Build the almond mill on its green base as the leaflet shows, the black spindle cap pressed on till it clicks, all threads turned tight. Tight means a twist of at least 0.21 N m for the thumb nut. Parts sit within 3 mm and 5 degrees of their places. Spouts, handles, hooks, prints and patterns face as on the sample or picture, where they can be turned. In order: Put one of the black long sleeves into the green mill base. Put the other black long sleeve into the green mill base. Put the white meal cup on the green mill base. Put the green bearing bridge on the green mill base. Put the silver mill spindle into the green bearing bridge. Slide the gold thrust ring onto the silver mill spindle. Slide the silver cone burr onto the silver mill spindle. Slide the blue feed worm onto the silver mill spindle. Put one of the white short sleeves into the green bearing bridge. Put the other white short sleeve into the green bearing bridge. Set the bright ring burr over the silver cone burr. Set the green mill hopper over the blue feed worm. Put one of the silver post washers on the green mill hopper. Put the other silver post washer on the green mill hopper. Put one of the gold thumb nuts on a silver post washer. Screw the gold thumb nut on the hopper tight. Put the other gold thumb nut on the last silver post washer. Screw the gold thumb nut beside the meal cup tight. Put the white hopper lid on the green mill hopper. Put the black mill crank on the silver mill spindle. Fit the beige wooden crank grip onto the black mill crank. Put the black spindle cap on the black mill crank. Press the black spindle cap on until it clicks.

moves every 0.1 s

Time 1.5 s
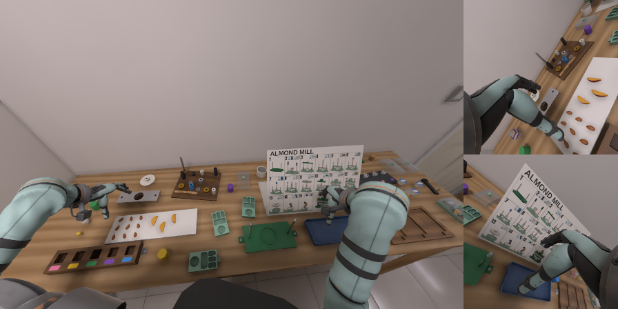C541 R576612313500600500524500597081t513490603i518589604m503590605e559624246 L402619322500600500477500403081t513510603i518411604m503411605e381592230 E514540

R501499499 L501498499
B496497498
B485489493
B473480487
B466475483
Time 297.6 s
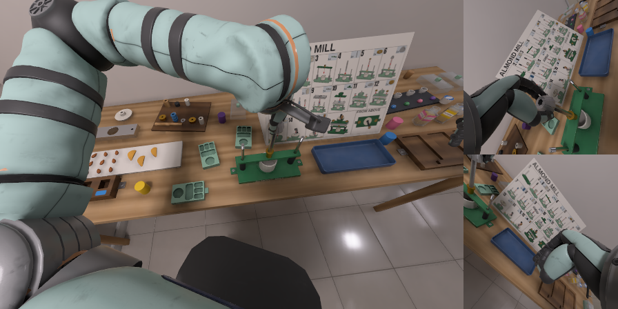C557 R599559291500600498489502599000t518537568i514541604m505537562e629519200 L524565312501600503453503412029t512480604i520438605m505438605e443520318 E517546

L499499499500503500500
L499499500500508500500
L498499500500512500500
L498499500500514500500
L499499500500516499500
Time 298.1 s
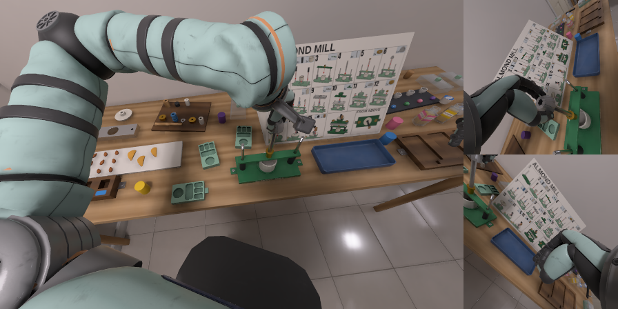C557 R599559291500600498489502599000t518537568i514541604m505537562e629519200 L524565312501600502439503421029t512480604i520438605m505438605e439525319 E517546

L499499499500517499500
L498499500500517500500
L498499500500517500500
L499498499500516500500t504469488
L499498499500514500500
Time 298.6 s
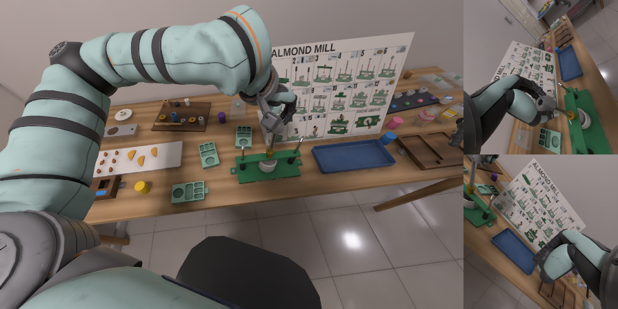C557 R599559291500600498489502599000t518537568i514541604m505537562e629519200 L524565312502600502417503444029t512480604i520438605m505438605e433534320 E517546

L499499500500511500500
L499499500500508500500
hold
hold
hold
hold
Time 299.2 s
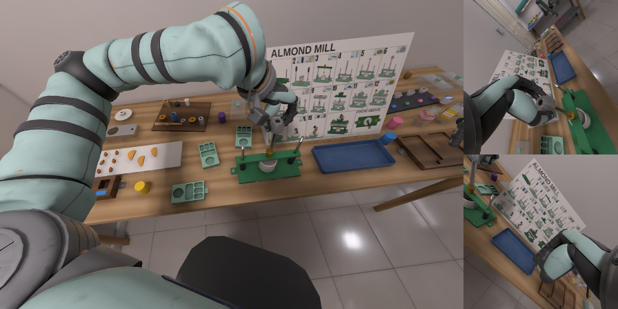C557 R599559291500600498489502599000t518537568i514541604m505537562e629519200 L524565313502600501411502455030t513480604i520438605m505439605e432537320 E517546

L498500499
L498501499
L499500499
hold
hold
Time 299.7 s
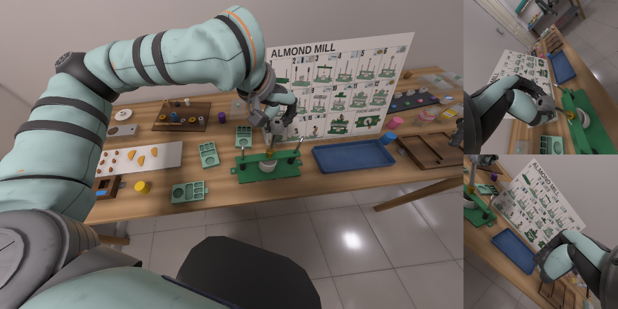C557 R599559291500600498489502599000t518537568i514541604m505537562e629519200 L524566312502600501411502455030t513480604i520438605m505439605e432537320 E517546

L499500500497500498500
L498502500493500496500
L497504501490500494500
L497506502488501493500e490524498
L498507502486501493500
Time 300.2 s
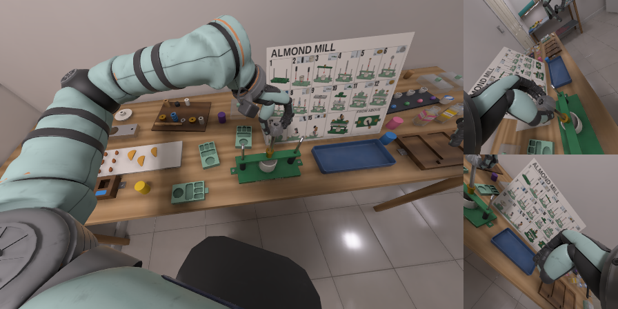C557 R599558291500600498489502599000t518537568i514541604m505537562e629519200 L524568313511598484411503455029t513480604i520438605m505439605e427544319 E517546

L498509501485500493500
L498513501487500493500
L498518500490501495500
L499524499
L499529499498500499500
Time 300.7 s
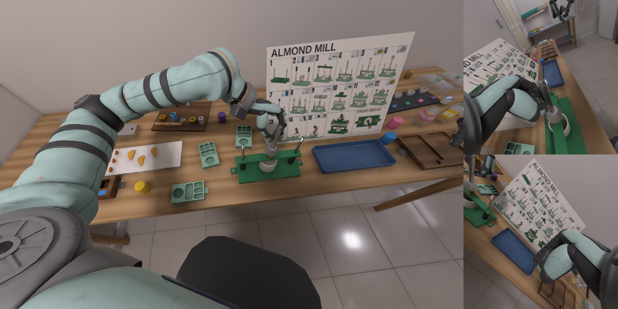C557 R599558291500600498489502599000t518537568i514541604m505537562e629519200 L524579313519592467411503455000t515458597i518451602m505450601e423557317 E517546

L500527499t501486495i500509498m500509498
L500522499t498520508i501494503m500494505
L499514499i502494503m500493504
L499498498i501492503m501490505
Lt499522506i501491503m501490504
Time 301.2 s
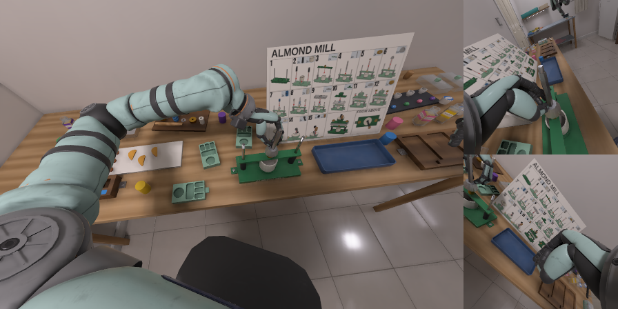C557 R599559291501600498489502599000t518537568i514541604m505537562e629519201 L524584314520592466411503455011t513469603i520446605m505446605e422562316 E517546

Lt499520505m501496502
Lt499511502i500499500m500499500
Lt500502501i500502500m500502500
Lt500497499i500501499m500501499
Lt500501499i500494500m500494500
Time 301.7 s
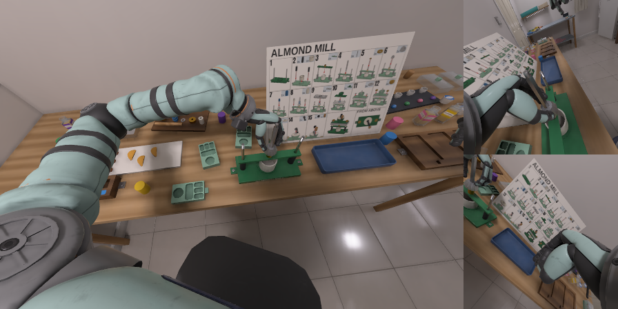C557 R599558291500600498489502599000t518537568i514541604m505537562e629519200 L524584313520592466411503455024t513480605i520444605m506443606e422561316 E517546

Lt500507499i500489500m500488499
hold
Lm500494500
Lm500499500
hold
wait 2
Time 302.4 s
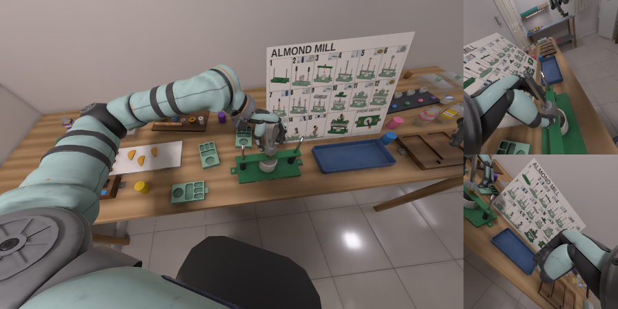C557 R599558291500600498489502599000t518537568i514541604m505537562e629519200 L524584313520592466411503455042t512488604i520433605m506433605e422561316 E517546

L497491504
L494482508
L491474512
L488471516500499500500t500497500i500503500m500503500
L476480521501494501500t500496500i500502500m500502500
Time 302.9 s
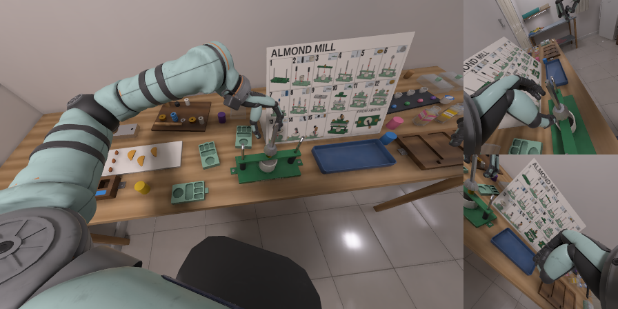C557 R599558291500600498489502599000t518537568i514541604m505537562e629519200 L521575319520592466411503454042t512488604i520434605m506433605e420555316 E517546

L464493524503489503500t501485498i499507499m499506499
L458502524504487505500t500498500i500501500m500501500
L457506525504487505500t501489498i499506499m500506499
L457508525504487505500t500506501i500499501m500500501
L458509524503486505500i500499500
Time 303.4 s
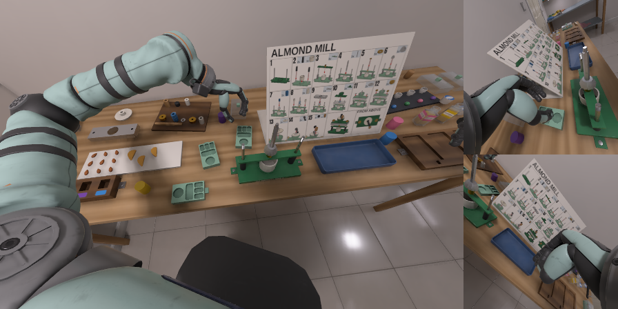C557 R599558291500600498489502599000t518537568i514541604m505537562e629519200 L499576333519595477424500435026t513478604i520440605m505439605e403549308 E517546

L458508524503486505500
L458508524504487505500m500499500
L458508524504487505500t500501500
L458508524504486505500
L458508524504486506500
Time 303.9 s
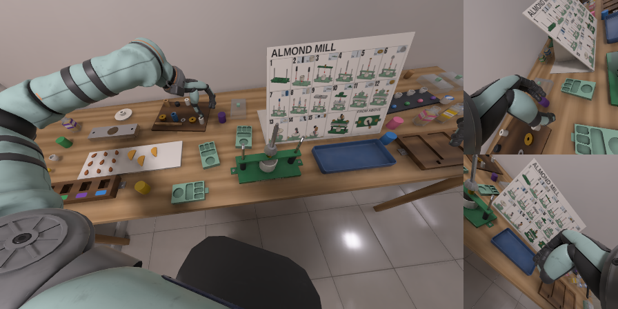C557 R599558291500600498489502599000t518537568i514541604m505537562e629519200 L475581348515598488444499417035t513484605i520437605m505437605e391544297 E517546

L458508524504487505500
L458508524504487505500
L458508524504486505500
L459508524504486505500
L459508523504487505500
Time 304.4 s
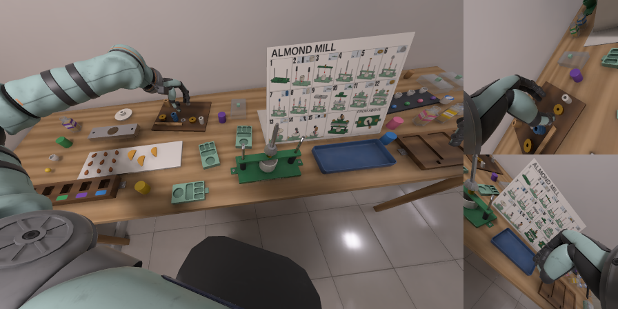C557 R599558291500600498489502599000t518537568i514541604m505537562e629519200 L452586362508600498467501405035t513484605i520437605m505437605e385541291 E517546

L461508522504487505500
L465508520503488505500
L477510513502492503500
L489512506502496502500
L496507502
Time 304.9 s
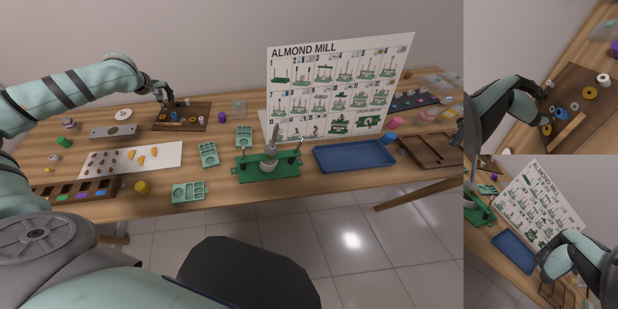C557 R599558291501600498489502599000t518537568i514541604m505537562e629519200 L436593372501600504484504401035t513484605i520437605m505437605e384542289 E517546

hold
L501499499500500500500
hold
L500498499
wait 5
L501498498
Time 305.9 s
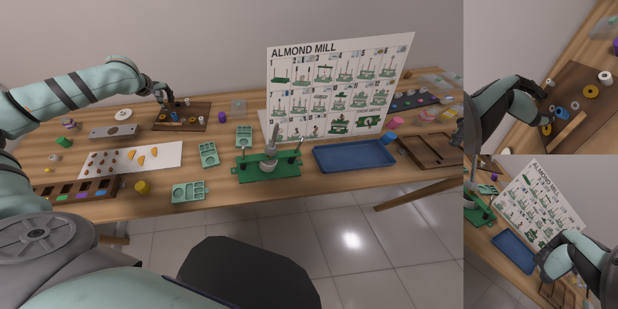C557 R599558291501600498489502599000t518537568i514541604m505537562e629519200 L436593372501600504485504401035t513484605i520437605m505437605e385543290 E517546

hold
L501498499
hold
L500499499
L500500499
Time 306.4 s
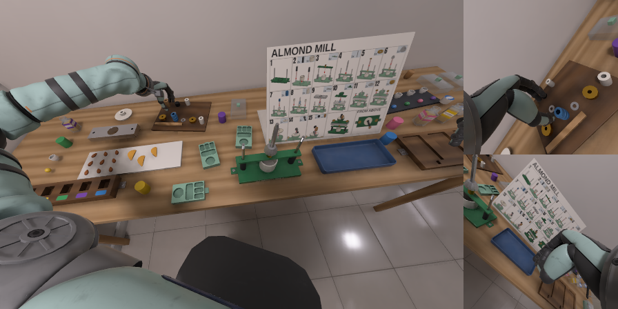C557 R599558291500600498489502599000t518537568i514541604m505537562e629519200 L436593372501600504485504401035t513484605i520437605m505437605e385543290 E517546

L499508499
L499516500
L499520500
L499521499t500497500i500502500m500503500
L500517499t500495500i500504500m500505500
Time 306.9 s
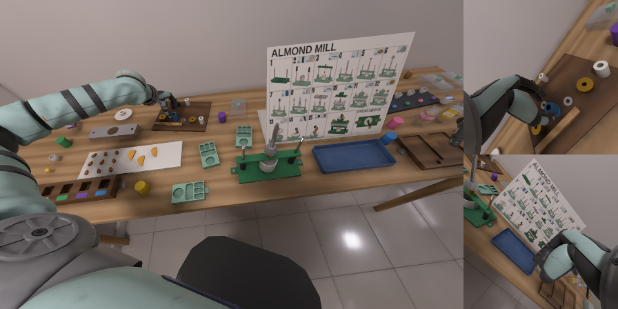C557 R599558291500600498489502599000t518537568i514541604m505537562e629519200 L436604372501600504485504401033t513483605i520438605m505438605e385547290 E517546

L500511499t500495500
L500504499t500499500i500501500m500501500
L500500499t500492499i500503500m500503499
Lt500499500i500501500m500501500
Lt500495499i500502500m500503499
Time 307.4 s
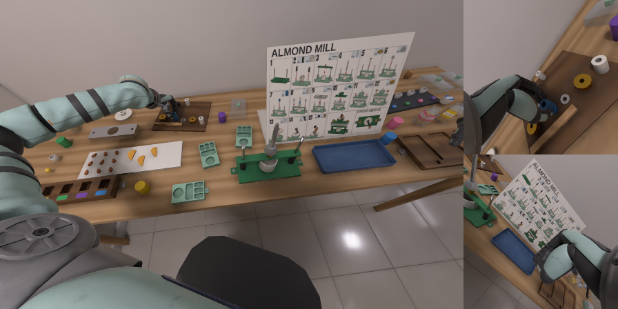C557 R599558291501600498489502599000t518537568i514541604m505537562e629519200 L436606372501600504485504401022t513477604i520442605m505443605e385549291 E517546

Lt501487496i499507499m500508498
Lt500497500i500504500m500504500
Lt500502501i500504500m500501501
Lt500496499m500502499
Lt502481493i499507498m500507497
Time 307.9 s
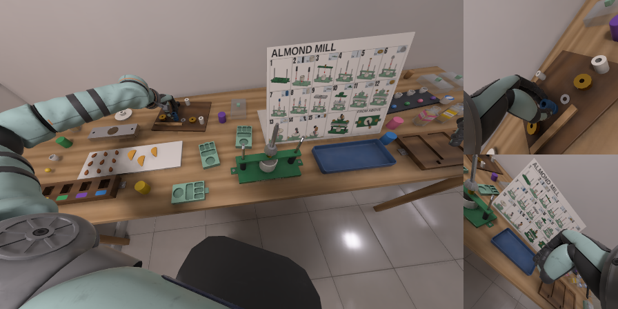C557 R599558291501600498489502599000t518537568i514541604m505537562e629519200 L436606372501600504485504401016t513474604i520446605m505446605e385549291 E517546

Lt503471487i498511496m499512494
Lt503475489
Lt502476489i498514495m499513494
Lt502477490m500513495
Lt502479491i499513496
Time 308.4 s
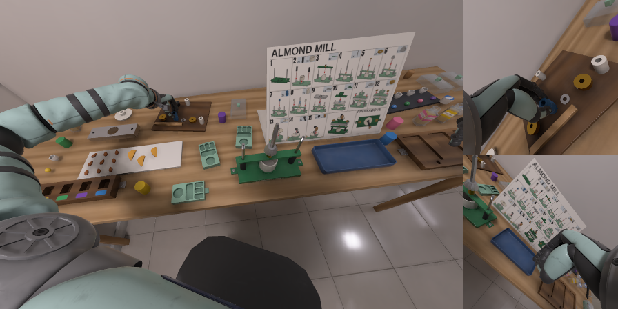C557 R599558291500600498489502599000t518537568i514541604m505537562e629519200 L436606372501600504485504401012t514471603i519446605m504447604e385549291 E517546

L500497499t501481492i499512496m500511496
L500491499t501482493i499510497m500509496
L500482499t501485494i499509497m500508497
L500472499t500486495i499508497m500507497
L501464498t500487496i499507498
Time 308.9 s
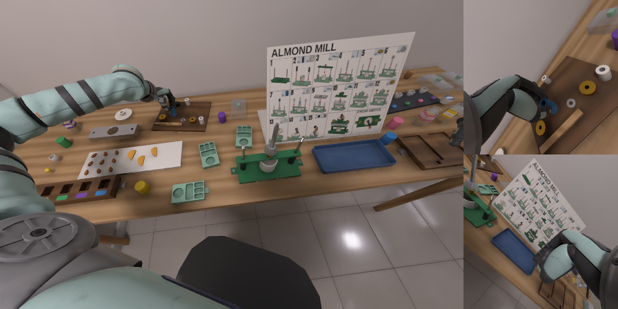C557 R599558291501600498489502599000t518537568i514541604m505537562e629519200 L436597372501600504485504401013t513472603i520446605m505447605e385545290 E517546

L507458494501501500500t500488496m500506498
L515456488500503500500
L527464481500505500500
L536475476500506500500
L540481473500507500500
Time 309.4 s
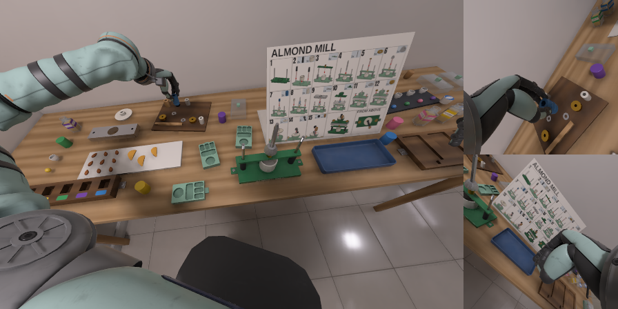C557 R599558291501600498489502599000t518537568i514541604m505537562e629519200 L450579363501600505477505403013t513472604i520446605m505447605e385538290 E517546

L542483472499508500500t501486495m500507497
L542483472499507500500
L542483472500507500500
L541483472500508499500
L541483472499508499500
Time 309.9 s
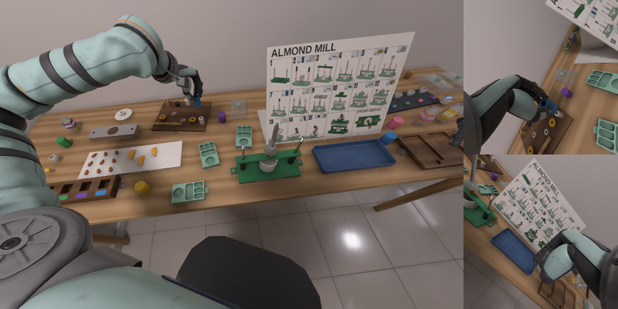C557 R599558291501600498489502599000t518537568i514541604m505537562e629519200 L473570348502600504463504407013t513472604i520446605m505447605e392539299 E517546

L541482472499508500500
L541483472500508500500
L541483472500507499500
L542483472500507499500
L541482472500508500500
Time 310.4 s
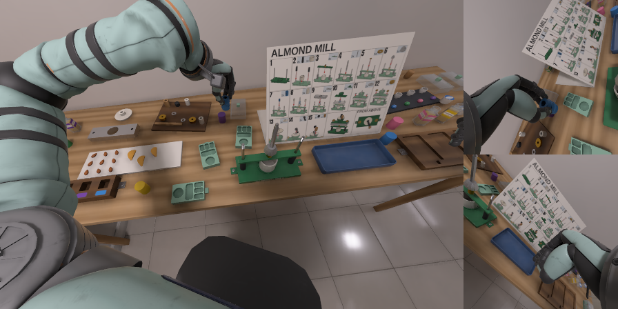C557 R599558291501600498489502599000t518537568i514541604m505537562e629519200 L496561333502600504450505413013t513472604i520446605m505447605e409536311 E517546

L541482472500508500500
L541482472499507499500
L540483472499507499500t502485495i498508498
L538484473500507500500e542488509
L535486476500507500500e539490506
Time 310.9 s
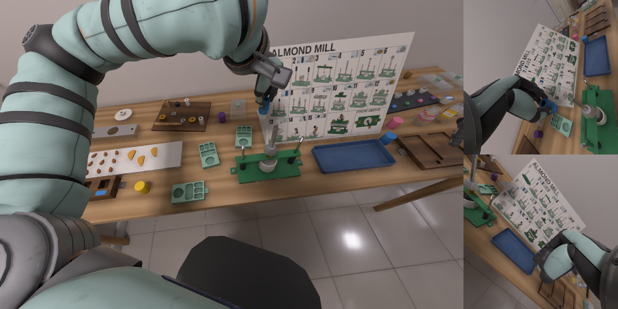C557 R599559291501600498489502599000t518537568i514541604m505537562e629519200 L519553318502600503439504421013t513472604i520446605m505447605e431527318 E517546

L525493482500505499500e527497504
L514499488500503499500
L505500495t501487496i499507498m500506498
hold
hold
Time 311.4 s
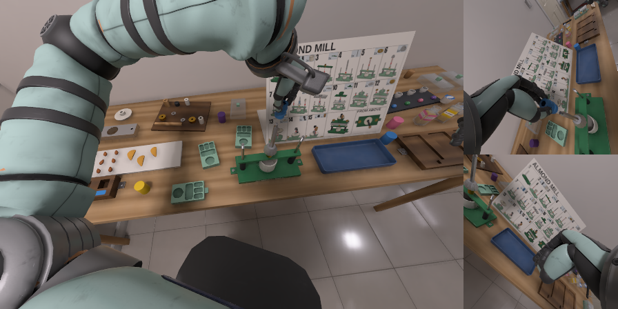C557 R599558291500600498489502599000t518537568i514541604m505537562e629519200 L525552314502600503436504424013t513472604i520446605m505447605e440525319 E517546

hold
Lt501488496m500505498
L499499499i499506498
Lt501489496
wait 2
Lt501487496i499507498
Lt501486495m500506498
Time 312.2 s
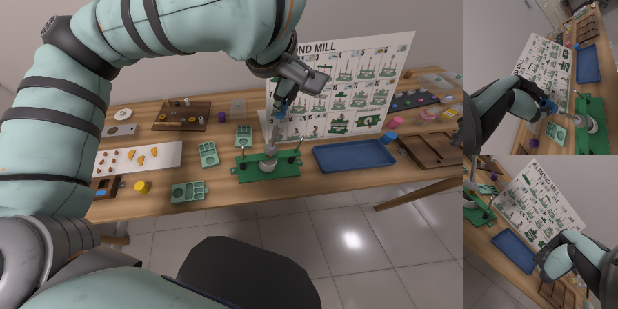C557 R599558291500600498489502599000t518537568i514541604m505537562e629519200 L525552314502600503436504424013t513472604i519446605m505447605e440525319 E517546

L497498499t501485495i499508498
hold
L498499500
hold
Lt501487495i499507497
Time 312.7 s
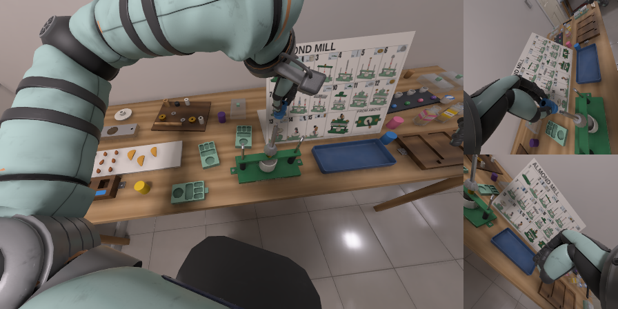C557 R599558291500600498489502599000t518537568i514541604m505537562e629519200 L525552314502600503436504424013t513472604i520446605m505446605e440525319 E517546

Lt501488496m500506498
L499500498t500489496i499507498m500505498
L498502496t501487496m500506498
L498504496t501485495i499508498
L498504497t501485494m500507497
